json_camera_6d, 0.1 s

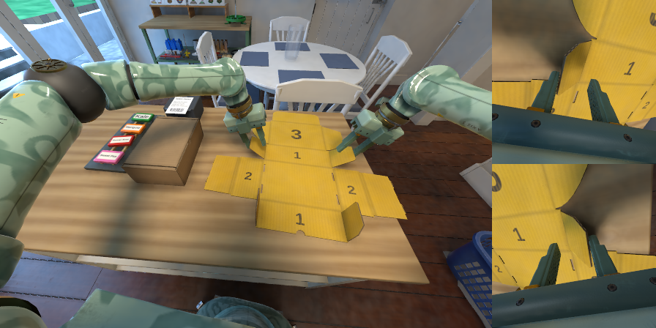R 317 -42 511, -33 57 76, 94 30 18, 41. L 31 -69 533, 35 63 69, 93 -12 -35, 41. Base. Camera 422, 0 -63 -77
{"right": {"position": [0.317, -0.042, 0.511], "rotation": [0.128, -0.765, 0.631, 0.936, 0.303, 0.178], "gripper": 0.041}, "left": {"position": [0.031, -0.069, 0.533], "rotation": [0.139, -0.765, 0.629, 0.928, -0.121, -0.352], "gripper": 0.041}, "base": [0.000, 0.000, 0.000]}

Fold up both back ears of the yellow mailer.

{"right": {"position": [0.297, -0.054, 0.501], "rotation": [0.122, -0.766, 0.631, 0.914, 0.335, 0.230], "gripper": 0.041}, "left": {"position": [0.052, -0.077, 0.520], "rotation": [0.140, -0.764, 0.630, 0.905, -0.159, -0.394], "gripper": 0.040}, "base": [0.000, 0.000, 0.000]}
